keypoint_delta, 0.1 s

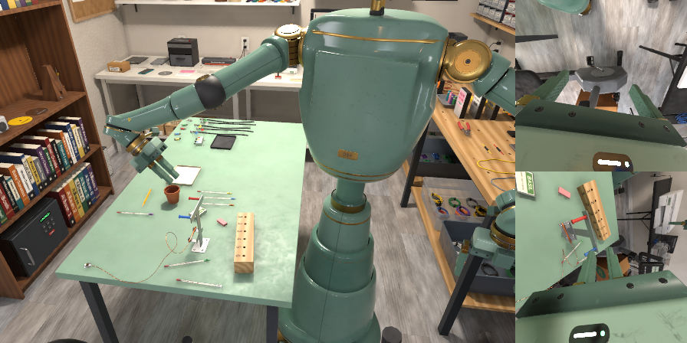R -265 580 902, 67 73 -15, 72 -69 -11, 20. L 526 645 561, 0 100 0, 90 0 -44, 110. Base. Camera 854, 0 53 85, 100 1 0

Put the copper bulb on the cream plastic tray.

R500522500499500500499500500 L500521500500500500500500500 B500500500
